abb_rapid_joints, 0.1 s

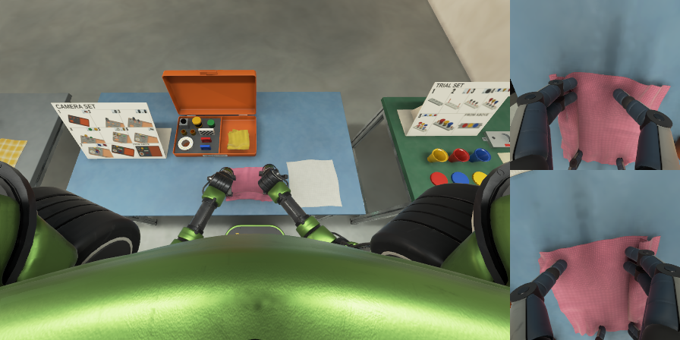R joints -34 -12 92 -31 -51 -128, 385 -63 17, -1 0 -100, -100 7 1, 83, tips 0 -50 146, 12 51 147, -12 50 146. L joints -22 -19 98 -17 -45 -151, 363 127 19, -6 -1 -100, 100 -3 -6, 52, tips 0 35 146, 12 -34 147, -12 -34 147. Torso joints 823. Base. Head 0 69. Camera 87 0 953, 36 0 -93, 0 -100 0
T_ROB_R: MoveAbsJ [-34.4,-12.4,91.7,-30.6,-50.6,-128.1], vmax, fine, tool0;
T_ROB_R: g_MoveTo 83.4;
T_ROB_R: Set_thumb [0.0,-50.4,145.6];
T_ROB_R: Set_index [11.5,50.7,146.7];
T_ROB_R: Set_middle [-11.5,49.5,146.5];
T_ROB_L: MoveAbsJ [-22.0,-19.1,98.0,-16.6,-44.9,-151.5], vmax, fine, tool0;
T_ROB_L: g_MoveTo 51.9;
T_ROB_L: Set_thumb [0.0,35.4,145.6];
T_ROB_L: Set_index [11.5,-33.7,146.8];
T_ROB_L: Set_middle [-11.5,-33.5,146.6];
Set_torso [823.4];
Set_base [0.0,0.0,0.0];
Set_head [0.0,68.7];

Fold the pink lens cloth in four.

T_ROB_R: MoveAbsJ [-34.3,-12.5,92.4,-29.8,-51.3,-128.9], vmax, fine, tool0;
T_ROB_R: g_MoveTo 82.3;
T_ROB_R: Set_thumb [0.0,-49.0,145.5];
T_ROB_R: Set_index [11.5,50.4,146.8];
T_ROB_R: Set_middle [-11.5,49.9,146.5];
T_ROB_L: MoveAbsJ [-21.9,-19.0,97.8,-16.5,-45.0,-151.6], vmax, fine, tool0;
T_ROB_L: g_MoveTo 51.7;
T_ROB_L: Set_thumb [0.0,35.0,145.2];
T_ROB_L: Set_index [11.5,-34.1,146.8];
T_ROB_L: Set_middle [-11.5,-33.9,146.7];
Set_base [0.0,-0.1,0.0];
Set_head [0.0,68.6];
